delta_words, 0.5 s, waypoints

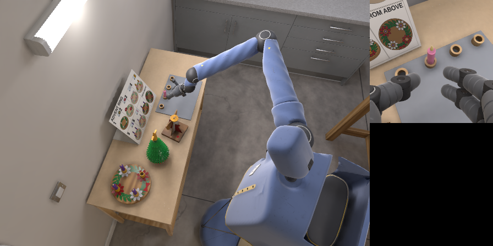R -69 1421 1034, -41 81 42, 71 -1 70, 32, tips 0 -28 176, 15 27 178, -15 26 178. Base. Camera 1576, 1 87 49, 100 -1 0

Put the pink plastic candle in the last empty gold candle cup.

R left 58 down 77 away 52 tipaway 1 tipleft 1 open 1t500500500i500500500m500499500 B500500500
